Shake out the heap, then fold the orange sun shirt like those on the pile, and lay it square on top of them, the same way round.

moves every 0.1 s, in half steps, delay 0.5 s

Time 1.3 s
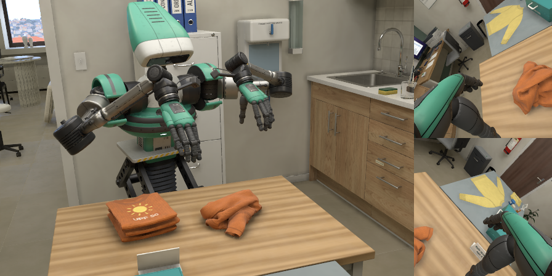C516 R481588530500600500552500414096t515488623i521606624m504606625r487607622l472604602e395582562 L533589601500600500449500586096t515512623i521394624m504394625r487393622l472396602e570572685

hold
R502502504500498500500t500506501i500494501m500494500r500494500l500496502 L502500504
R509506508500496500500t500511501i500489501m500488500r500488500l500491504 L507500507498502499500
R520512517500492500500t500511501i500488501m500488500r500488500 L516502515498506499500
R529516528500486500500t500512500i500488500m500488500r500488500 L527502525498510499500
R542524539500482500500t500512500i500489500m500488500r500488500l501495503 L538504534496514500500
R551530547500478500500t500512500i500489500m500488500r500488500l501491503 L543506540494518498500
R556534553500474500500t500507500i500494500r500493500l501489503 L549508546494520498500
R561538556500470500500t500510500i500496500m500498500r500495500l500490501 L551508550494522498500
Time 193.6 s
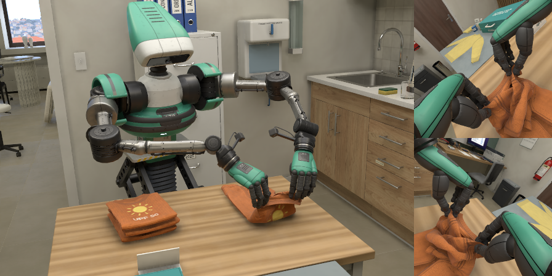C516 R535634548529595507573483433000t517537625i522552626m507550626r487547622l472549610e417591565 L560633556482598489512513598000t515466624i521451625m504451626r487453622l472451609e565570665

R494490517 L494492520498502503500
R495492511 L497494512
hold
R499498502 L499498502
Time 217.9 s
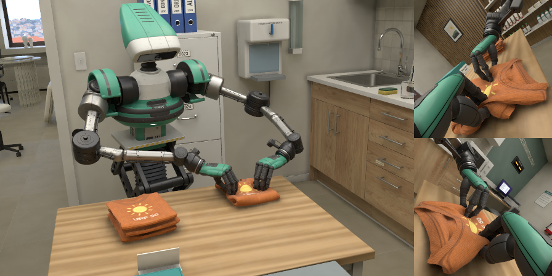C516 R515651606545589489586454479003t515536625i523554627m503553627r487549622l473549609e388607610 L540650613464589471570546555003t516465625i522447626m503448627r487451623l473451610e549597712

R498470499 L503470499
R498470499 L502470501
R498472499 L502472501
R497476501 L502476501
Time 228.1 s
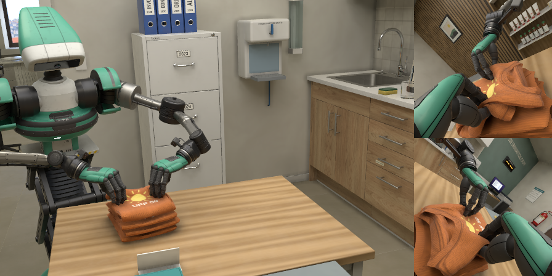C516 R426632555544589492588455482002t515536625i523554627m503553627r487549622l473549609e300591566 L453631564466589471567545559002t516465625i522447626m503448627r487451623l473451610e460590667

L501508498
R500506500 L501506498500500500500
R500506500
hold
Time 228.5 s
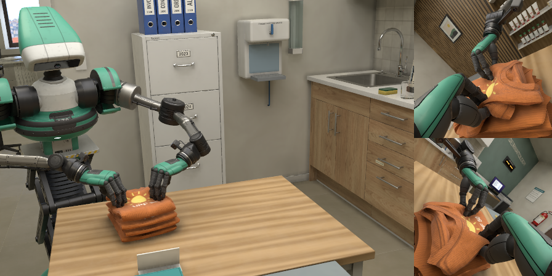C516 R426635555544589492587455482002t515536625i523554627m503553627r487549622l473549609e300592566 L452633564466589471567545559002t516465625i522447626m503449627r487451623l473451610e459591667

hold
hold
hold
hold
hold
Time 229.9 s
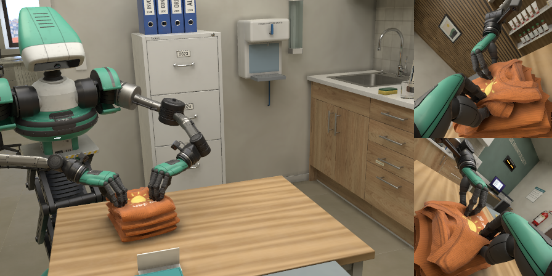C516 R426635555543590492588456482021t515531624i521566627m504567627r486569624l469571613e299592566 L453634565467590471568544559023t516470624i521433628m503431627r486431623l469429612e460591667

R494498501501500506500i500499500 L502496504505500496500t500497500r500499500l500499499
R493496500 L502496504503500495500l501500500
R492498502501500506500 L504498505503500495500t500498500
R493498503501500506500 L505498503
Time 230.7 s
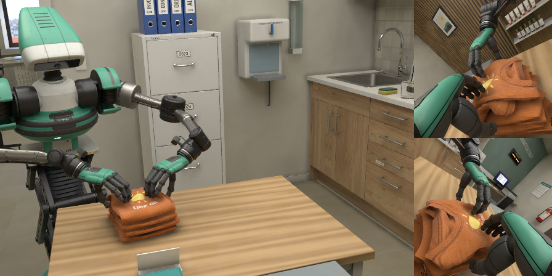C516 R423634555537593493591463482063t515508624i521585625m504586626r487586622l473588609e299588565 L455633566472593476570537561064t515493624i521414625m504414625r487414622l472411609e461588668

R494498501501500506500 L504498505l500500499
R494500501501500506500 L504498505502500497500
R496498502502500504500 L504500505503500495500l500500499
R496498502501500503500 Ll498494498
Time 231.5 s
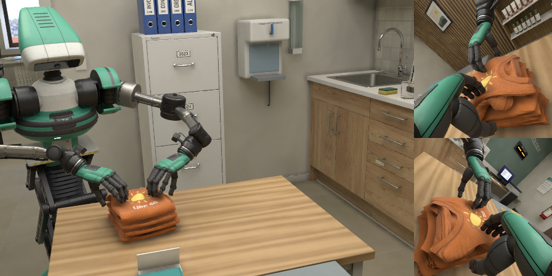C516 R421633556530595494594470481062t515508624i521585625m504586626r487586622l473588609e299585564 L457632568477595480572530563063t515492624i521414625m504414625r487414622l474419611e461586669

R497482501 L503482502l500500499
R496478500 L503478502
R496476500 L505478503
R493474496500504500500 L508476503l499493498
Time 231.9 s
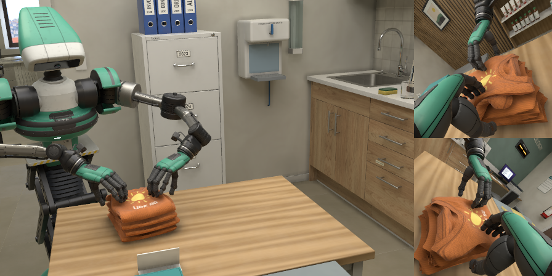C516 R420633556529596494594471481062t515508624i521585625m504586626r487586622l473588609e299584564 L457632568478596481572529563063t515492624i521414625m504414625r487414622l473416611e461586669

R490472493502506501500 L511472505e504482500
R485468493501510503500 L515468507
R483466494501514503500 L516464508
R483464494501516503500 L518466509l499500500
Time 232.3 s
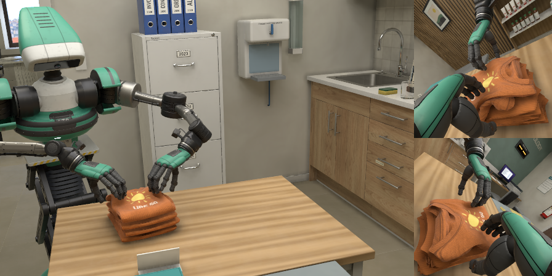C516 R420630556529596494594471481062t515508624i521585625m504586626r487586622l473588609e298583564 L458629569478596481572529563063t515492624i521414625m504414625r487414622l474418611e462585669

R483468494501516503500 L518468509
R485474493501514503500 L515474507
R492482495501510503500 L511482505l499494498
R495490497 Ll499494498
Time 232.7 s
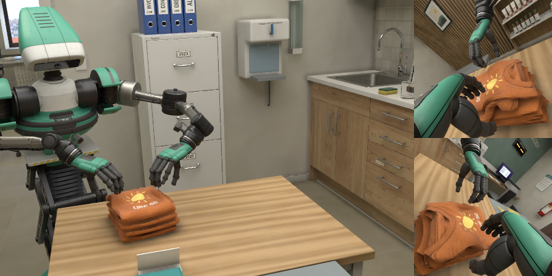C516 R417623555527596493593472476062t515508624i521585625m504586626r487586622l473588609e296580564 L460622570478596481572529563063t515492624i521414625m504414625r487414622l474415610e463581670

L502496501
hold
Ll500500499
R501500503
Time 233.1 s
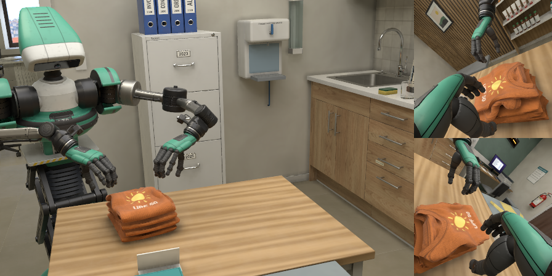C516 R414618553525596491590473466062t515508624i521585625m504586626r487586622l473588609e294578564 L464616572478596481572529563063t515492624i521414625m504414625r487414622l473418611e463579670

R501502506501498503500 L497502501503502499500
R502504508504498505500 L494504501508502495500l499493498
R503506514508496510500 L489506502511504490500
R503508521510496514500 L484508502515506488500
R504510527511494516500 L482512502518506488500
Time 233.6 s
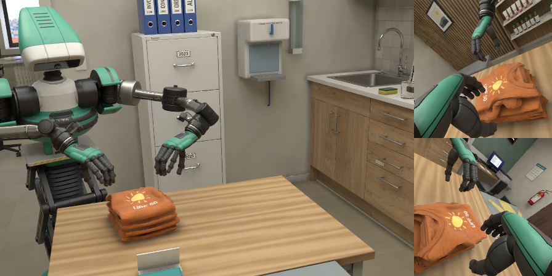C516 R413617553524597491590474465062t515508624i521585625m504586626r487586622l473588609e294578564 L464616572478596481572529563063t515492624i521414625m504414625r487414622l473416611e463579670

R506514528511494519500 L482514502519506486500l499500500
R505516525511494519500 L483514504517506485500
R505516525511494516500 L483516504516506486500
R504514519510496511500 L486514503514504490500l499494498
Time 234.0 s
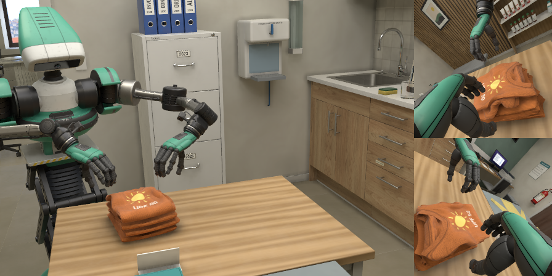C516 R414618554521598494591478466062t515508624i521585625m504586626r487586622l473588609e296577564 L463617572481597485574524563063t515492624i521414625m504414625r487414622l474416611e463578669

R501514513505496508500 L490514501510504492500l499494498
R500516507502498504500 L494516501e497494493
R501518503 L499518502
R500518500 L502518501l500500499
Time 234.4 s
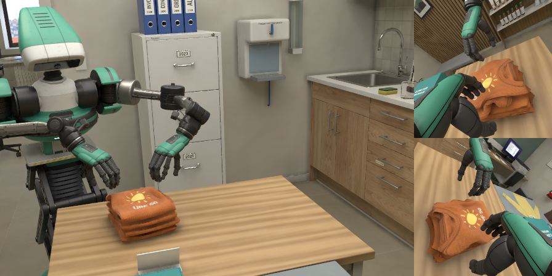C516 R414621561507600503595494469062t515508624i521585625m504586626r487586622l473588609e303576563 L460620573491600500579507562063t515492624i521414625m504414625r487414622l473418611e461576664

R500520500 L500518500
R500520500 L499520502
R500520500 L499520502l499493498
R499520502 L499520502
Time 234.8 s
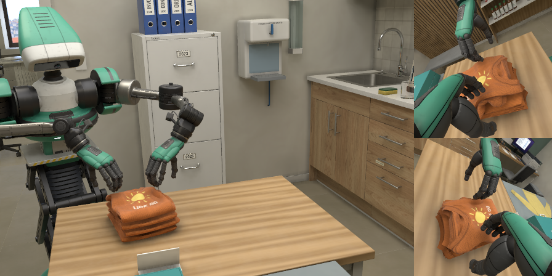C516 R415624563502600507596500471062t515508624i521585625m504586626r487586622l473588609e305577564 L458624574496600506580500560063t515492624i521414625m504414625r487414622l473416611e460575663

R499520502e500500500 L500518500
R500516500 L500516500
R500512500 L500514500l499500500
R499510502 L500510500
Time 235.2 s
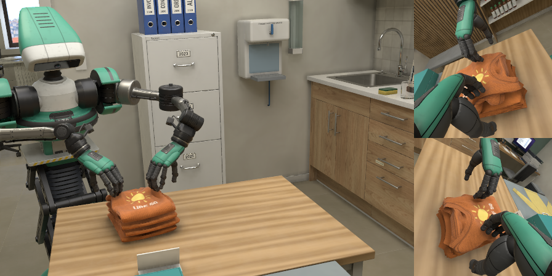C516 R415629563502600507596500471062t515508624i521585625m504586626r487586622l473588609e305579564 L458628574496600506580500560063t515492624i521414625m504414625r487414622l474419611e460577663

R499506502 L500506500
R500502500 Ll499494498
Li500501500l499494498
R500500500
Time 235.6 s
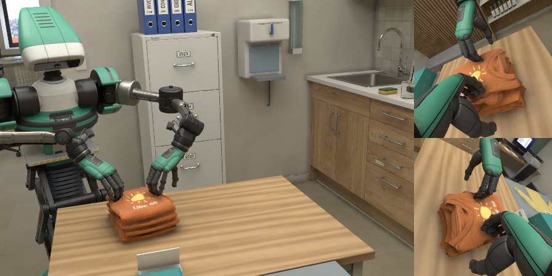C516 R415632563502600507596500471062t515508624i521585625m504586626r487586622l473588609e305579564 L458631574496600505580500560063t515492624i521414625m504414625r487414622l474415610e460578663

hold
Ll500500499
Lm500500501
hold
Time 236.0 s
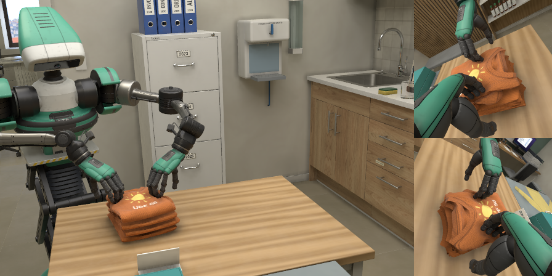C516 R415634563502600507596500471062t515508624i521585625m504586626r487586622l473588609e305579564 L458632574496600505580500560063t515492624i521414625m504414625r487414622l473417611e460579662

Ll498493498
Ll498493498
hold
hold
hold
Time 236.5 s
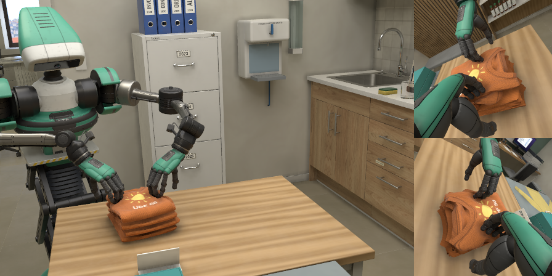C516 R415634563502600507596500471062t515508624i521585625m504586626r487586622l473588609e305579564 L458632574496600505580500560063t515492624i521414625m504414626r487414622l474419611e460579662

hold
Li500500501
hold
Lm500500499
Li500501500
Ll500500499
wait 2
Li500500499l499493498
hold
R498500499 L499500502
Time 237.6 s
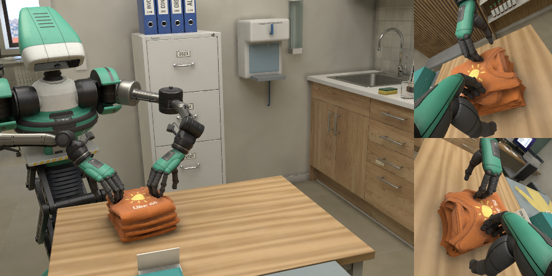C516 R415634563502600507596500471062t515508624i521585625m504586626r487586622l473588609e305579564 L458632574496600505580500560063t515492624i521415626m504415625r487414622l473417611e460579662

L501502503
R496502500 L502502504l499500500
R494502501 L504502505
R493502500 L504502505
R494502498 L504502505l499494498
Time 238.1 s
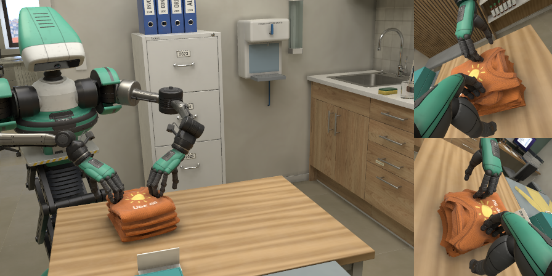C516 R415634563502600507596500471062t515508624i521585625m504586626r487586622l473588609e305579564 L458632574496600505580500560063t515492624i521415625m504415625r487414622l474416611e460579662

R494502498 L506502506i500500501m500500501l499494498
R494500501 L505502508
R494496501 L504498505
R496492500 L502492504l500500499
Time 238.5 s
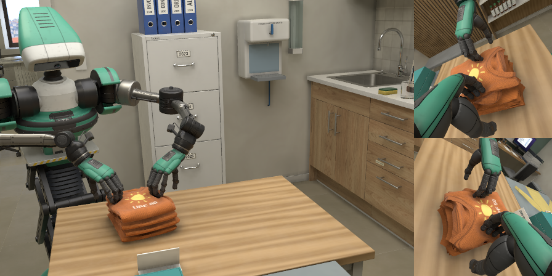C516 R414634563502600507596500471062t515508624i521585625m504586626r487586622l473588609e304580564 L459633574496600505580500560063t515492624i521415625m504415625r487414622l473418611e460579663

R496486500 L502486501
R497480501 L502480501
R497476501 L502476501l499493498
R497474498 L503474502i500500499
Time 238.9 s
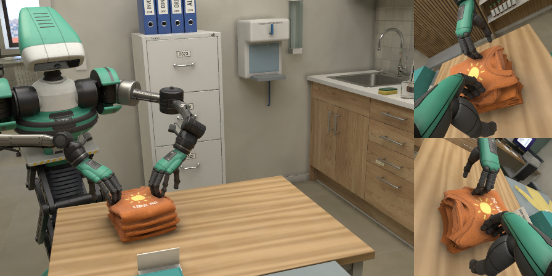C516 R413634563502600507596500471062t515508624i521585625m504586626r487586622l473588609e303580564 L460633576496600505580500560063t515492624i521414626m504414626r487414622l473416611e460579664

R495472497498502499500 L504472505500496500500
R493468496497504498500 L505468508497494501500
R492464497495508497500 L507464512492490502500l499500500
R492460497493510496500 L509460515489488502500e517484544
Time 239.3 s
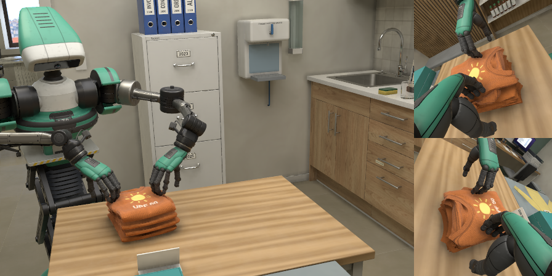C516 R412631563502600507596500471062t515508624i521585625m504586626r487586622l473588609e302578564 L460630576496600505580500560063t515492624i521414626m504414626r487414622l474419611e461578665

R492460495492512495500 L511460516489484502500
R492464495489512495500 L509464515490484501500l499494498
R493474496491510496500 L507472512492488502500l499494498
R495480497495506497500 L505480508494492501500
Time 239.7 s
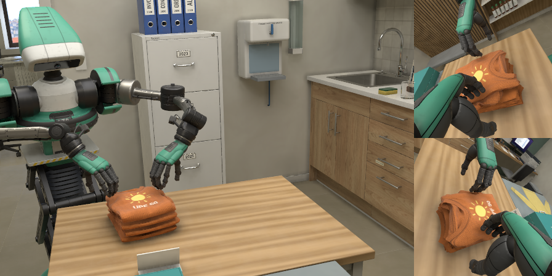C516 R411625562503600505595498469062t515508624i521585625m504586626r487586622l473588609e300576563 L461624577496600504578501562063t515492624i521414625m504414626r487414622l474415610e463576668

R497490498498504499500 L502490504
Ll500500499
L500498500500500500500
hold
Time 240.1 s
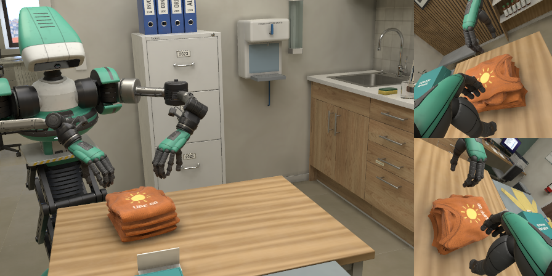C516 R409618561507600498592493462062t515508624i521585625m504586626r487586622l473588609e298573563 L463617580495600496571507570063t515492624i521414625m504414626r487414622l473417611e465574677

Ll499493498
L499500502
R497498501t500496500i500504500m500504499r500504500l500501500 L498500503500498500500t500504500i500496500m500495499r500495500
R494496501t500490500i500510500m500510499r500510500l500506498 L498498506t500510500i500490500m500490499r500490500l499491497
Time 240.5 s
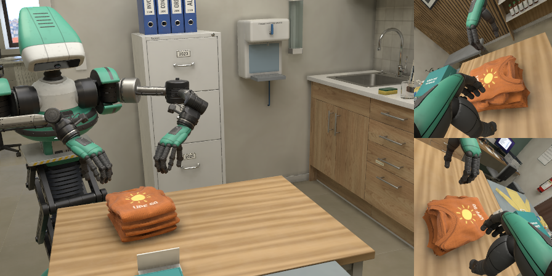C516 R409616561508600496591491459062t515508624i521585625m504586626r487586622l473588609e298572563 L463615580494600494569508572063t515492624i521414625m504414626r487414622l474418611e466574679

R487492501500502500500t500485500i500515500m500515500r500513500l500510496 L500494512499496502500t500515500i500485500m500485499r500487500l499487496
R478488505498506499500t500484499i500513500m500516500r500513500l500512495 L500488522499492502500t500516499i500487500m500484500r500484500l499484493
R470484507499508497500m500511500r500509500l500509496 L499484531499488502500
R461480508499508497500t500495499i500505499m500506500r500507499 L498480537498486499500i500495499
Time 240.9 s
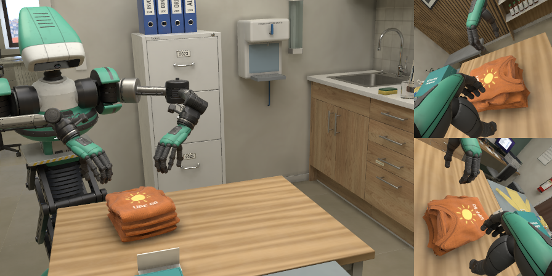C516 R409616561508600497591491459064t515507624i521586625m504586625r487587622l473588609e297572563 L463615581494600494569508572064t515493624i521414625m504414626r487413622l474416610e466574679

R457478508498510499500l499504498 L497478541497484501500l499494497
R451474509498510499500 L497476546497482501500l499494497
R449474510498512499500r500501500 L497476548499480502500l499494497
R447474508501512498500 L498474551499480502500
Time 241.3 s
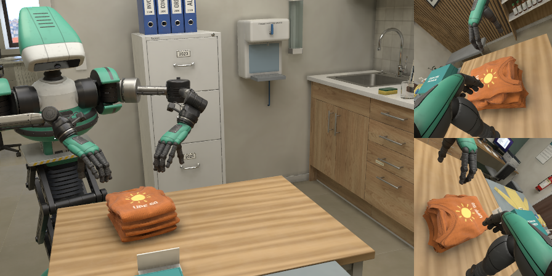C516 R405614561509600496589490456096t515489623i521603625m504604625r487603622l473601604e294571564 L463613584494600493565509575096t515511623i521397625m504395625r487395622l473403606e467573685

R447474508500512500500 L498474551499480502500
R449474510498512499500 L498474551499480502500
R450474511498510499500 L497476548499482502500
R452476507500510500500 L498476544497484501500
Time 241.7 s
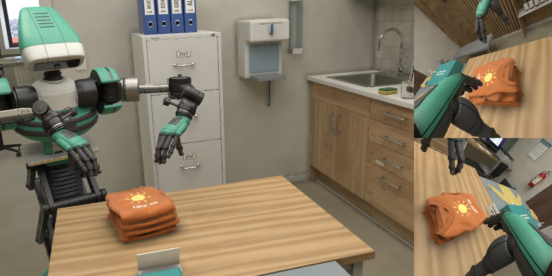C516 R395609563510599494586488450096t515488623i521605624m504607625r487606621l472605602e285570565 L463609593495599491555511583096t515512623i521394624m504394625r487394622l473397603e467572698

R458478506500510500500 L498480539499484502500
R465482506500508500500 L499482535499486502500
R472486506500506500500 L499486528499490502500
R481490504500504500500 L498490518500494500500
